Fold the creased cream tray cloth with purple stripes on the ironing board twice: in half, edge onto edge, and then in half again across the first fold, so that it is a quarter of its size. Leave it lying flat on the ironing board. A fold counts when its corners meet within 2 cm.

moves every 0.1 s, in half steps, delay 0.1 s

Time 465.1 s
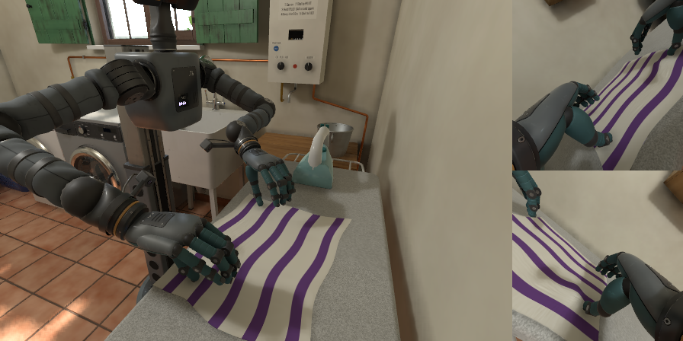C525 R484576325549586488584450481067t516507624i521589625m504589625r488589622l472591608e383529361 L509575377525587458455549575071t515496624i521411625m504411625r488410622l472409608e511543479

R474500539500488500500t500492500 L455502545500488500500e492518503
R478502534501488498500 L457502542500490500500t500503500
R479502530501490498500t501493500 L464500535500490500500
R486502522500494500500t502492500 L477500523
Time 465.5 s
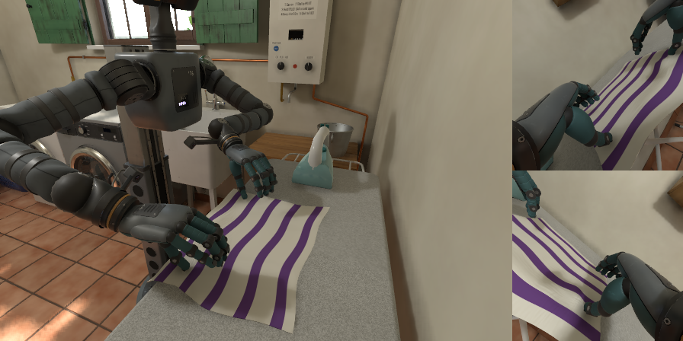C525 R479575332550586492586450488067t514506624i521589625m504589625r488589622l472591608e377534367 L500576386529587460449550570069t515495624i521411625m504411625r488410622l472409608e509547481

L489502509
Rt503492499
Rt503492499
hold
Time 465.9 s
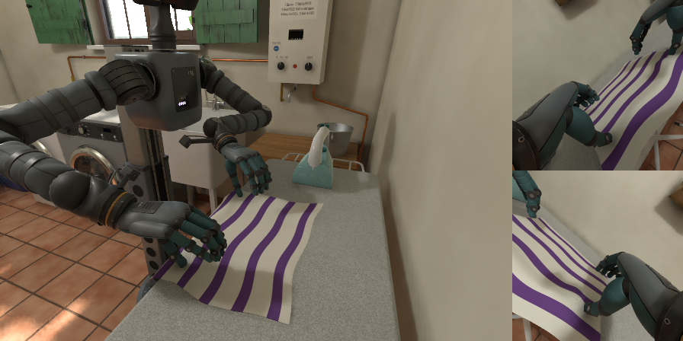C525 R478575334550587493586450489068t514506625i521589625m504589625r488589622l472591608e376535368 L498576388529587460447549569070t515496625i521411625m504411625r488410622l472409608e508549481

Rt504492499
Lt501504500
R496500505t503496500i500498500m500498500r500498500l500498501 L500498503t500501500i500502500m500502500r500502500l500501501
R489484504501498498500t501503500m500499500r500494500l500494501 L496482507498500499500t500497500i500503500m500501500r500507500l500506501
R479466503501494496500t500501500i500499500m500498500r500499500l501498501 L490464518495502496500t500488500i500507500m500503500
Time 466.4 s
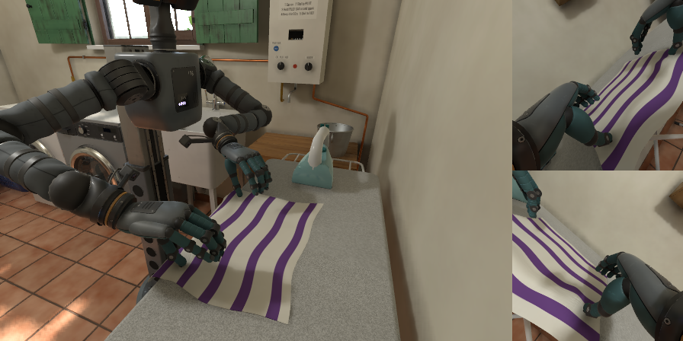C525 R478575334549587493586450490069t515504624i521588625m504588625r488588622l472590609e376534368 L498575388529587461447549570069t515496625i521412625m504411625r488411622l472409608e508549481

R457462500501486487500t499505500i500497500m500497500r500498500l500498500 L474462539488508492500t500500499i500502500r500501500l500502500e513494525
R435472499502478480500t500506500i500496500r500496500l500497500 L463474558481514488500t500498500i500503500m500505500r500501500l500501500e512504547
R429486499503472476500t501517500i500490500m500495500r500494500l500495500 L460490563477516487500t500496500i500504500m500503500r500505500l500504500e505516561
R435498499501472474500t500501500i500499500m500499500r500499500l500500499 L463502558477516487500t501485499i500508500m500504500r500502500l500501500e500520561
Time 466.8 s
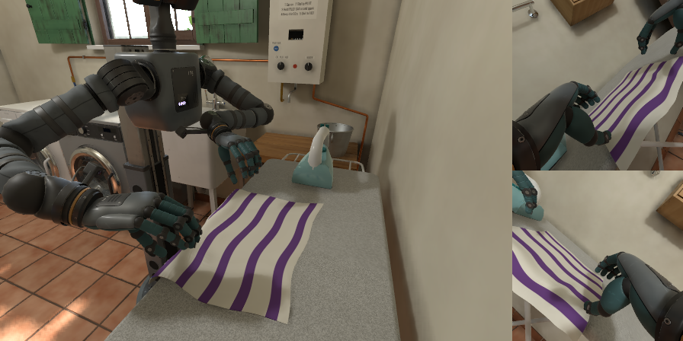C525 R467569333559581501581441499060t515510624i521584625m504585625r488584622l472585610e373542375 L492568397532580449456560567061t515492624i521416625m504415625r488415622l472414609e510548487

R443508495501472474500t499498500i500501500m500499500l500502500 L468510549477514487500t500499500i500501500m500501500e495522560
R446516495503470476500t499493500 L470516546477514487500i500498500m500501500e491520562
R450524496503472476500l500501500 L472526544478516489500e488518559
R457534497503474479500 L476536540480514490500e486516552
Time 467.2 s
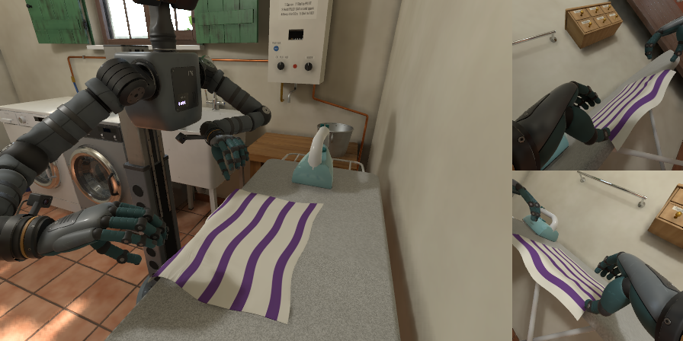C525 R455571333572568517566426514058t515511624i521583625m504584625r488584622l472586609e378550377 L484570407533566433470575559055t515488625i521418625m504417625r488417622l472414609e509553501

R479550500501484487500 L487552521487508494500e483518528
R502564504 L497566497495504496500e485520502
R519556509 L506556481
R529536512 L511536472
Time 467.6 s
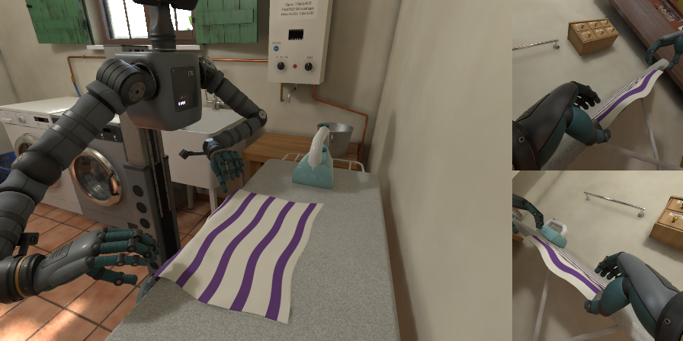C525 R452582333575561525558421519058t515510624i521583625m504584625r488584622l472586609e386554372 L482583409531560426477580555057t515489625i521418625m504417625r488417622l472414609e505557508

R535518515 L515518468
R538508515 L516506464
R539500513 L515500462
R536498513e514516505 L513498467
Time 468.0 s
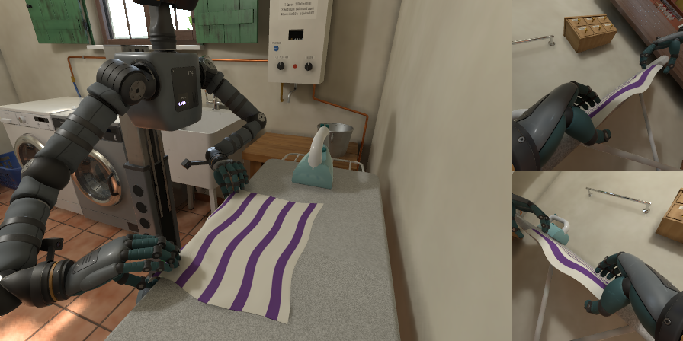C525 R460586335575562525558421520058t515510624i521583625m504584625r488584622l472586609e390557373 L486586401531560426477580555057t515489625i521418625m504417625r488417622l472414609e504559503

R522498511e512514505 L507498480
hold
L500498503
hold
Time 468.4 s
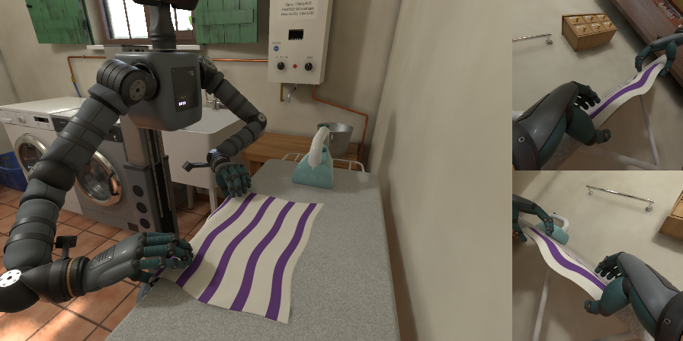C525 R465586337575562525559421520058t515510624i521584625m504584625r488584622l472586609e391559374 L487586397531560426477580555057t515489625i521418625m504417625r488417622l472414609e504559499

R500498503
L499500502
hold
R499498504
hold
R499498504
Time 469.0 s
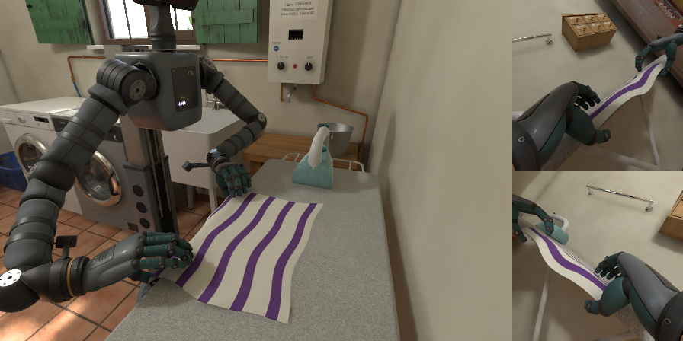C525 R465586337575562525558421520058t515510624i521584625m504584625r488584622l472586609e391559374 L487586397531560426477580555057t515489625i521418625m504417625r488417622l472414609e504559499

hold
hold
R497486503t500505500i500495500m500495500r500495500l500495500 L499486504t500495500i500505500m500505500r500505500l501506500
R496472502 L499472504e511486496
R496468502t500505500i500495500m500495500r500495500l500495500 L498468506t500495500i500505500m500505500r500505500l500505500
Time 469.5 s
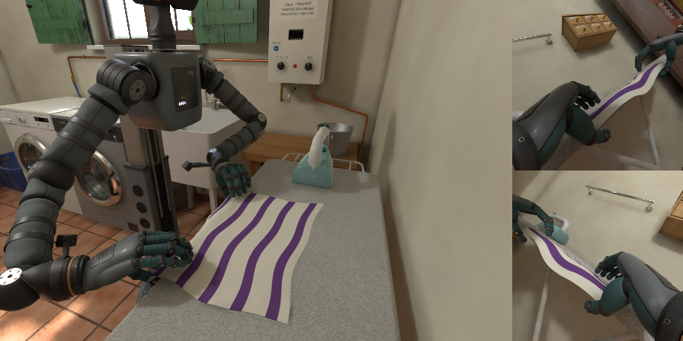C525 R465585337575562525558421519057t515511624i521583626m504583625r488583622l472585609e390559375 L487585397531560426477580555055t515489625i521418625m504418625r488417622l472416609e505558499

R496470502t500504500i500495500m500495500r500495500l500495500 L498472506t500496500i500505500m500505500r500505500l500505500
R496474502t500504500i500495500m500495500r500495500l500495500 L498476506t500496500i500505500m500505500r500505500l500505500
R496476502t500504500i500495500m500495500r500495500l500495500 L498478506t500496500i500505500m500505500r500505500l500505500
R496482502t500504500i500495500m500495500r500495500l500495500 L498482506t500496500i500505500m500505500r500505500l500505500
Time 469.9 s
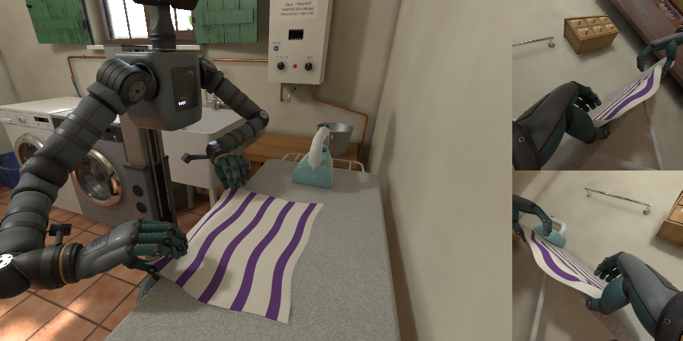C525 R464579337575562525559421520044t515517624i521576626m504576625r488576622l472578609e388557374 L487579398531560426477580555042t515483625i521425625m504425625r488424622l473423609e507556499

R496486502t500504500i500494500m500495500r500495500l500495500 L499488507t500495500i500505500m500505500r500505500l500505500
R494492500t500504500i500494500m500495500r500495500l500495500 L498492506t500495500i500505500m500505500r500505500l500505500
R494496500t500505500i500494500m500495500r500495500l500495500 L498498506t500495500i500505500m500505500r500505500l500505500
R495500503t500505500i500494500m500495500r500495500l500495500 L498502506t500495500i500505500m500505500r500505500l500505500
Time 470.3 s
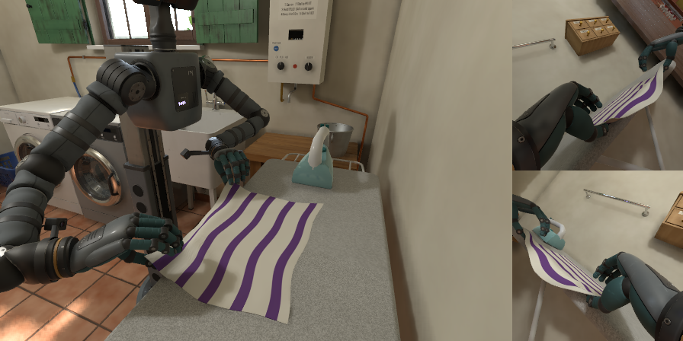C525 R463576337575562525559421520033t515521625i521569626m504570625r488570622l472572609e386556374 L487576399531560426477580555031t515478625i521431625m504431625r488431622l472429609e507555500

R495502503t500505500i500494500m500495500r500495500l500495500 L498504506t500495500i500505500m500505500r500505500l500505500
R496504502t500505500i500494500m500495500r500495500l501495500 L498504506t500495500i500505500m500505500r500505500l500505500
R496504502t500505500i500494500m500495500r500495500l501495500 L498504506t500495500i500505500m500505500r500505500l500505500
R496504502t500505500i500494500m500495500r500495500l500495500 L498504506t500495500i500505500m500505500r500505500l500505500
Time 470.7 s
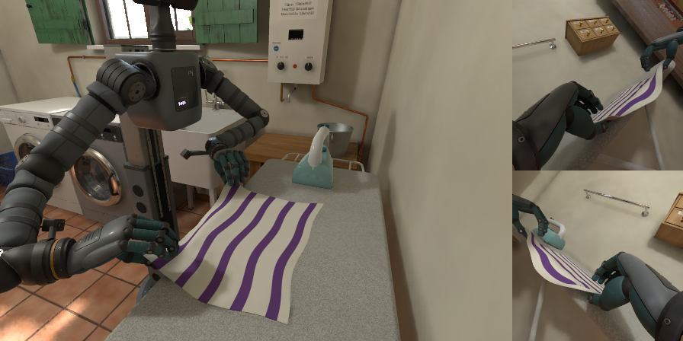C525 R462577336575562525558421520021t515527625i521562626m504564625r488564622l472566609e386556374 L486577399531560426477580555020t515472625i521437625m504437625r488437622l472435609e507556501

R496504502t500505500i500494500m500495500r500495500l500495500 L498506506t500495500i500505500m500505500r500505500l500505500
R496504502t500505500i500494500m500495500r500495500l500495500 L498506506t500494500i500505500m500505500r500505500l500505500
R496504502t500506500i500494500m500495500r500495500l500495500 L498504506t500494500i500506500m500505500r500505500l500505500
R496502502t500506500i500493499m500495500r500495500l500495500 L498504506t500494500i500506500m500505500r500505500l500505500
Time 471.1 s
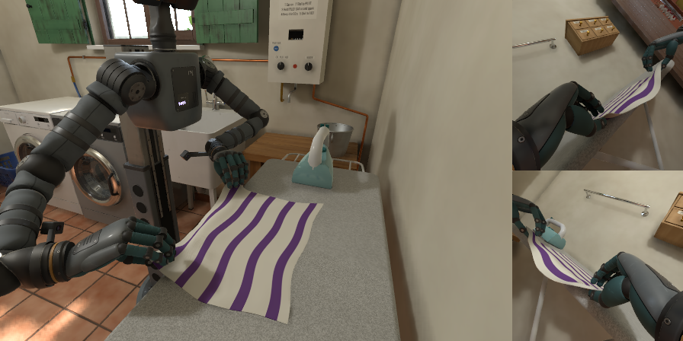C525 R461578336575562525558421520009t515533625i521555626m504558625r488558622l472559609e387556374 L486578400531560426477580555008t515466625i521443626m504443625r488443622l472442609e506556501

R496502502t500506500i500493498m500495500r500495500l500495500 L498504506t500494500i500506500m500505500r500505500l500505500
R496502502t500506500m500495500r500495500l500495500 L498504506t500494500i500506499m500505500r500505500l501505500
R496502502t500507500m500495500r500494500l500495500 Lt500492499i500506498m500506499r500505500l501505500
Rt500508499i500498499r500495500l500496500 Lt500489497i500507498m500503499r500504500
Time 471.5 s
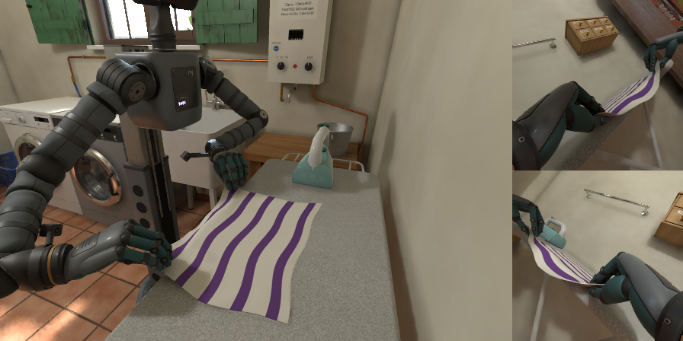C525 R461579336575562525558421520000t515536625i521551626m504552626r488552622l472553609e387556374 L486579401531560426477580555000t515463626i521448626m504448626r488449622l472448609e506557502

R497496503t502519493i499490496m500496497 L500496503499500502500t502475490i498515494m500507496e505494494
R496476505503500505500t504532485i498482492m500492495 L503478503502500510500t504463481i497522490m501510494
R496454505508502512500t506541477i497476488m501489493e479482500 L504456501505500518500t505459477i497525488m501511493
R496434507512502516500 L509434502504500525500
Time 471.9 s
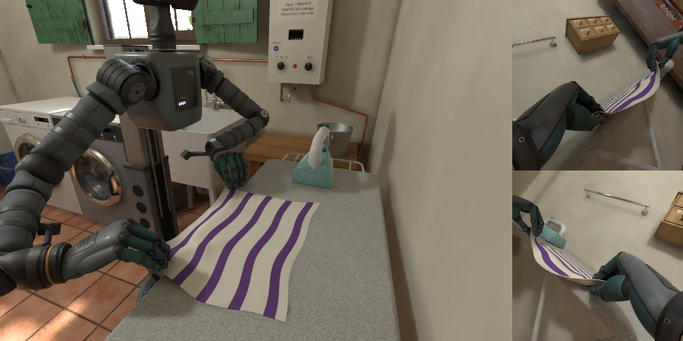C525 R460577336574563525560422519000t515539625i522551626m504550625r488547622l472549609e385555374 L486577401529561427474579556000t515461625i519448626m504449626r488453622l473451609e507555502

R494424510515504519500 L510424504506500529500i497524488e530454497
R492420512514504520500 L510420504509502532500t504463479e534442492
R492420512514504520500 L511420502509502532500e532436494
R494420513515502519500 L514420502508500534500e529432494
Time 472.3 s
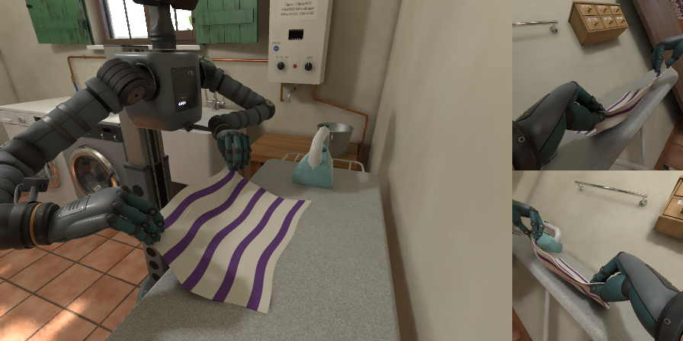C525 R459562337565570530571430510000t515540625i521551626m507551626r488547622l472549609e378547373 L488562401515570430458569559000t516457624i522447626m504449625r488453622l473451609e514545502

R492422515517502520500 L517422502509500535500e527426497
R491424516517504520500 L517424502511502533500
R490424518515504519500 L517426502509502532500
R488426519515502519500e499466486 L519428503508500534500
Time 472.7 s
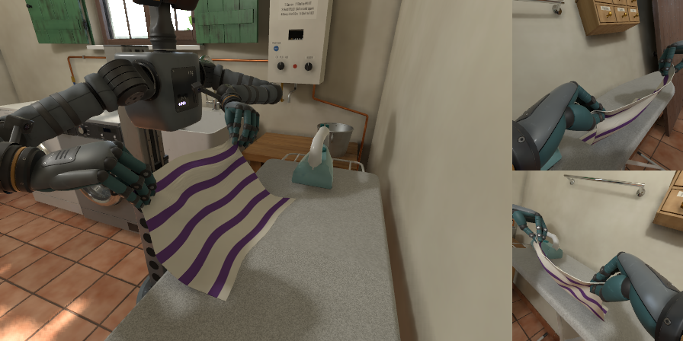C525 R457545340554576537581442500000t516540625i521551626m507551626r488547622l472549609e374536371 L491545401496575434443552564000t516456624i522447626m504449625r488453622l473451609e519529502

R487428521516502522500e503468484 L520428504509500535500
R486430519516504522500e506472484 L521430503509500535500
R486434519515504519500 L520434502508500531500
R487446518514502515500i497476488 L517444502506500527500
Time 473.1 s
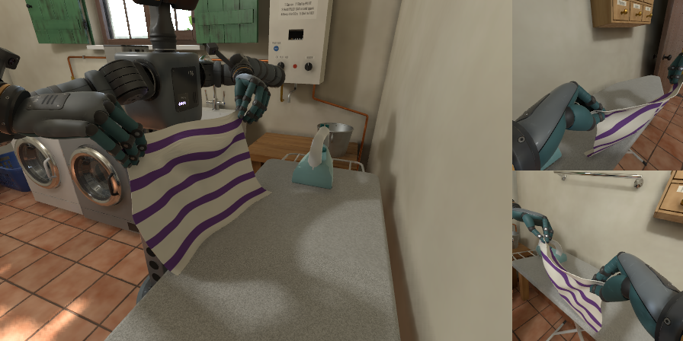C525 R454529344542579544590456492000t516540625i521551626m507551626r488547622l472549609e374529368 L495529401476576439432532566000t516456624i522447627m504449625r488453622l473451609e521515505

R491460513511502512500 L511460502506500521500
R495478509 L506478502
L500494503500500503500
hold
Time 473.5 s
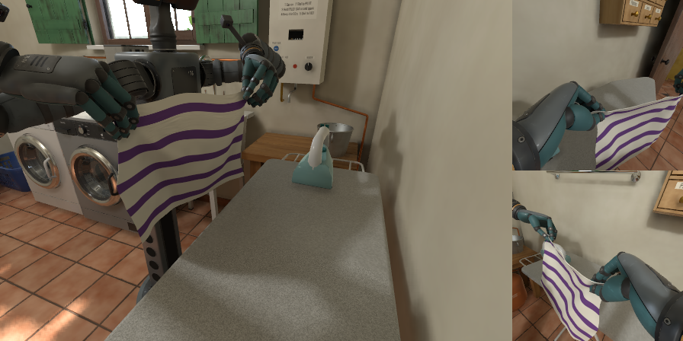C525 R452520347536579549593466488000t516541625i522552626m507551626r488547622l472549609e375525366 L498519401465573442429519567000t516456624i522447627m504449625r488453622l473451609e521509506

hold
hold
hold
L499500504
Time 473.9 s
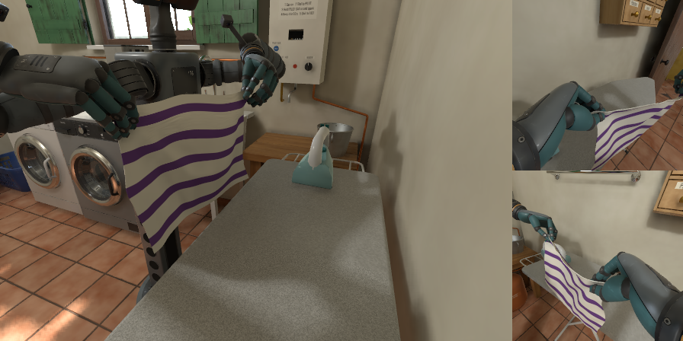C525 R452520347536579549593465488000t516541625i522552626m507551626r488547622l472549609e375525366 L497519401464573442429519567000t516456624i522447627m504449625r488453622l473451609e521509506

hold
L499500504
hold
hold
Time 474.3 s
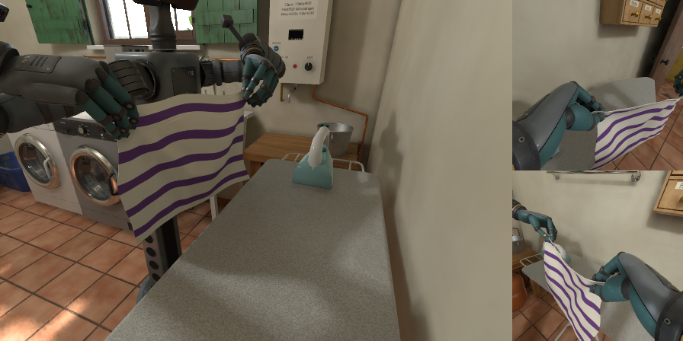C525 R452520347536579549593465488000t516541625i522552626m507551626r488547622l472549609e375525366 L497519401464573442429519567000t516456624i522447627m504449625r488453622l473451609e521509506

hold
hold
hold
hold
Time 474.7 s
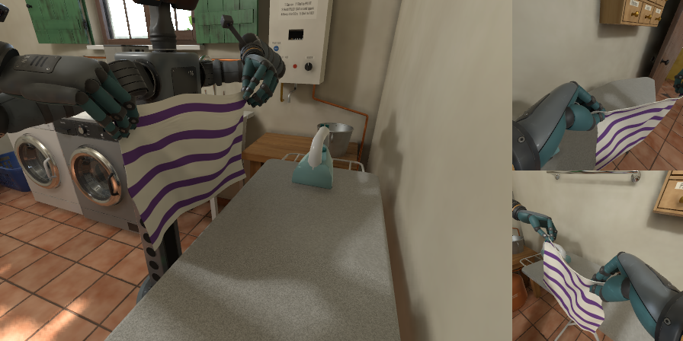C525 R452520347536579549593465488000t516541625i522552626m507551626r488547622l472549609e375525366 L497519401464573442429519567000t516456624i522447627m504449625r488453622l473451609e521509506

hold
hold
hold
hold
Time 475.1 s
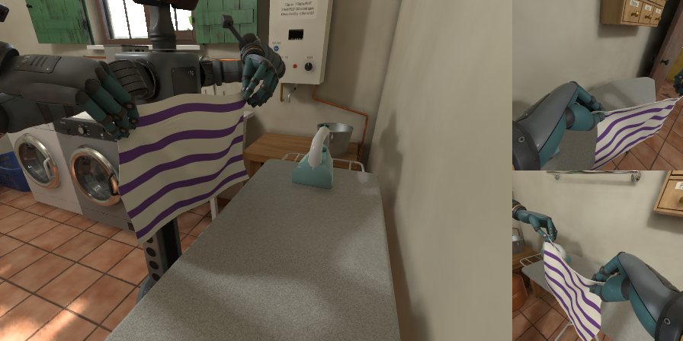C525 R452520347536579549593465488000t516541625i522552626m507551626r488547622l472549609e375525366 L497519401464573442429519567000t516456624i522447627m504449625r488453622l473451609e521509506

hold
hold
hold
hold
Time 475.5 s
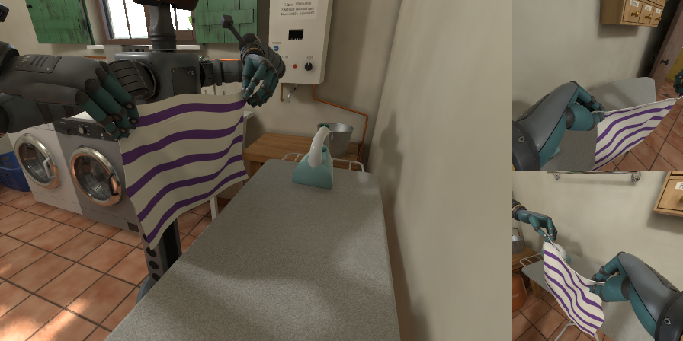C525 R452520347536579549593465488000t516541625i522552626m507551626r488547622l472549609e375525366 L497519401464573442429519567000t516456624i522447627m504449625r488453622l473451609e521509506

hold
hold
hold
hold
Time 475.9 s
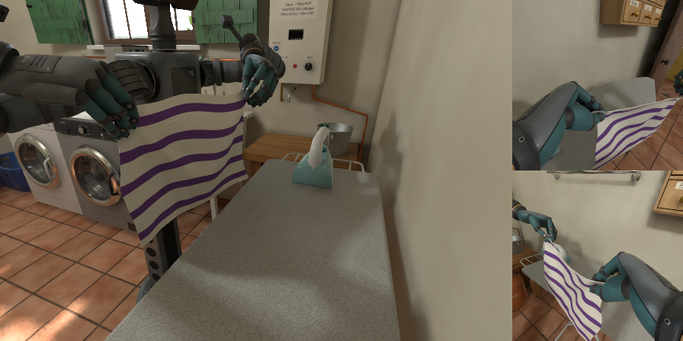C525 R452520347536579549593465488000t516541625i522552626m507551626r488547622l472549609e375525366 L497519401464573442429519567000t516456624i522447627m504449625r488453622l473451609e521509506

hold
hold
hold
hold
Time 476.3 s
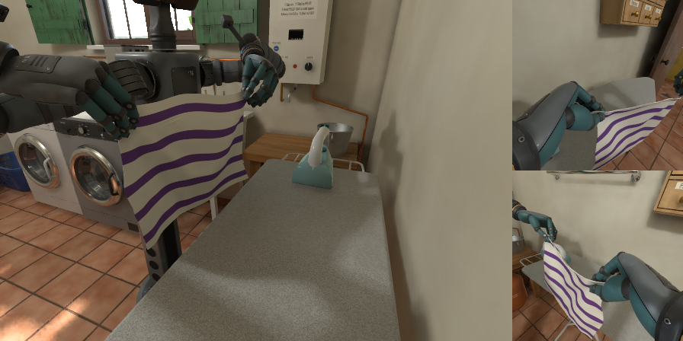C525 R452520347536579549593465488000t516541625i522552626m507551626r488547622l472549609e375525366 L497519401464573442429519567000t516456624i522447627m504449625r488453622l473451609e521509506

hold
hold
hold
hold
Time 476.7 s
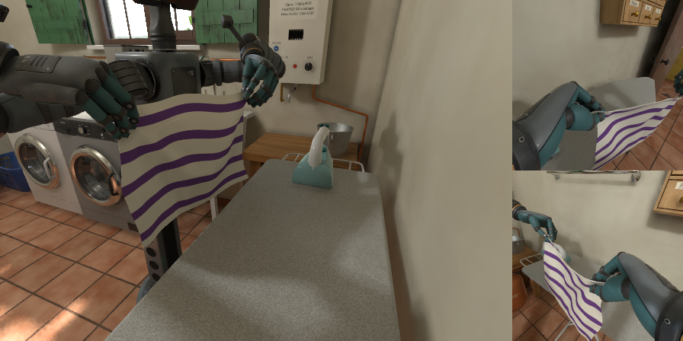C525 R452520347536579549593465488000t516541625i522552626m507551626r488547622l472549609e375525366 L497519401464573442429519567000t516456624i522447627m504449625r488453622l473451609e521509506

hold
hold
hold
hold
